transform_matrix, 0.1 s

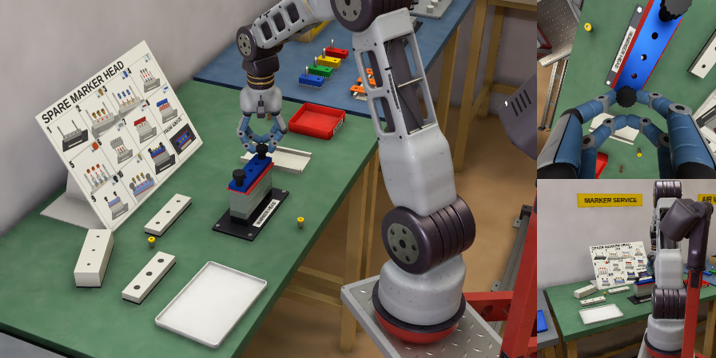R 402 -496 140, 0 1 -100, 93 -37 -1, 21, tips 19 -18 146, 18 19 146, -18 5 142, -18 -5 141. Base. Camera 1003 909 1078, -33 -76 -56, -91 41 0
matrix: 0.370 0.929 -0.003 0.402 0.929 -0.370 0.010 -0.496 0.008 -0.006 -1.000 0.140; gripper: 0.021; thumb: 0.019 -0.018 0.146; index: 0.018 0.019 0.146; middle: -0.018 0.005 0.142; ring: -0.018 -0.005 0.141
base: 0.000 0.000 0.000

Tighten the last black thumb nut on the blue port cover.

matrix: 0.788 0.615 -0.003 0.396 0.615 -0.788 0.004 -0.491 0.001 -0.005 -1.000 0.140; gripper: 0.007; thumb: 0.018 0.006 0.135; index: 0.018 -0.013 0.131; middle: -0.018 -0.013 0.132; ring: -0.018 0.013 0.131
